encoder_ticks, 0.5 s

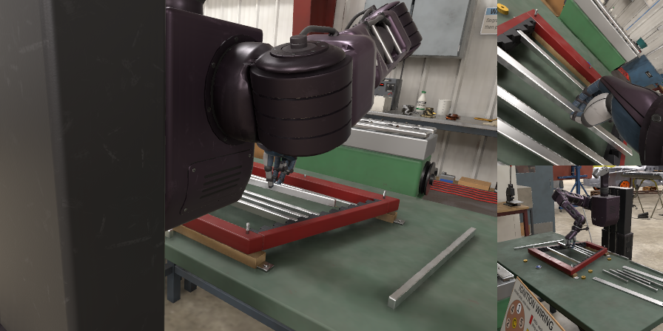R joints 110 2 -121 114 60 -70 123, 440 81 78, 0 0 -100, 100 -1 0, 7, tips 13 29 104, 19 48 106, 5 49 105, -9 36 47, -18 35 42. Torso joints 652. Base. Camera -241 -324 335, 79 56 -27, 59 -80 7
3298,2069,666,3342,2728,1253,3444,7,13,29,104,19,48,106,5,49,105,-9,36,47,-18,35,42,652,0,0,2048

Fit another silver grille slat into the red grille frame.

3277,2065,659,3352,2699,1243,3477,0,15,44,100,18,39,103,5,44,103,-9,36,47,-18,35,42,652,0,0,2048
